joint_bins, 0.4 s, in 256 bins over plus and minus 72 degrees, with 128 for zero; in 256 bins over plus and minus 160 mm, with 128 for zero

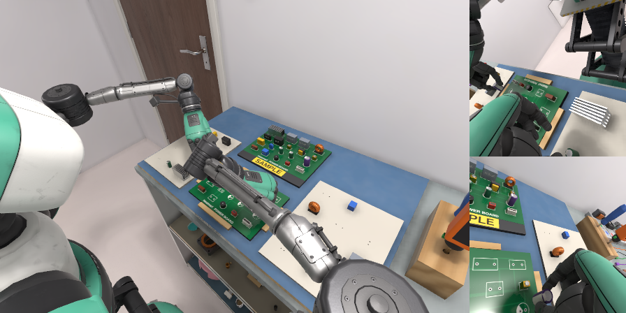R joints 108 37 -89 121 56 -111 114, 502 -107 72, 3 -4 -100, 80 -60 5, 6, tips 15 32 124, 16 61 125, 7 45 62, -10 42 56, -22 42 51. L joints 117 48 -102 83 135 -86 -90, 527 178 76, 0 0 -100, 53 85 0, 19, tips 15 -23 124, 15 -70 126, 6 -43 74, -10 -40 66, -21 -39 59. Torso joints 127. Base. Camera 219 -349 551, 51 57 -64, 69 -72 -10

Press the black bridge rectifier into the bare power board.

132 123 121 125 132 129 139 0 128 128 128 128 128 128 128 128 128 128 128 128 128 128 128 126 124 128 121 126 117 111 51 128 128 128 128 128 128 128 128 128 128 128 128 128 128 128 128 128 128 128
